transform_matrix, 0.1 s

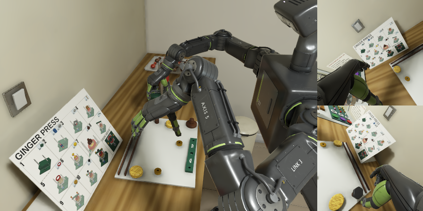R 501 -237 169, 1 1 -100, 87 50 1, 43, tips 15 7 124, 15 86 125, 6 44 74, -10 40 66, -21 39 60. L 449 196 307, 0 0 -100, -100 0 0, 96, tips 15 12 123, 21 -106 124, 4 -106 125, -13 -107 122, -28 -104 102. Base. Camera 385 726 736, 9 -84 -54, -99 -11 -1
right matrix: -0.499 0.866 0.005 0.501 0.866 0.499 0.012 -0.237 0.008 0.011 -1.000 0.169; gripper: 0.043; thumb: 0.015 0.007 0.124; index: 0.015 0.086 0.125; middle: 0.006 0.044 0.074; ring: -0.010 0.040 0.066; little: -0.021 0.039 0.060
left matrix: 0.001 -1.000 -0.003 0.449 -1.000 -0.001 0.000 0.196 0.000 0.003 -1.000 0.307; gripper: 0.096; thumb: 0.015 0.012 0.123; index: 0.021 -0.106 0.124; middle: 0.004 -0.106 0.125; ring: -0.013 -0.107 0.122; little: -0.028 -0.104 0.102
base: 0.000 0.000 0.000

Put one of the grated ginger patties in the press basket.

right matrix: -0.537 0.844 0.003 0.504 0.844 0.537 0.013 -0.177 0.009 0.010 -1.000 0.155; little: -0.021 0.039 0.059
left matrix: 0.001 -1.000 -0.003 0.449 -1.000 -0.001 0.000 0.195 0.000 0.003 -1.000 0.307
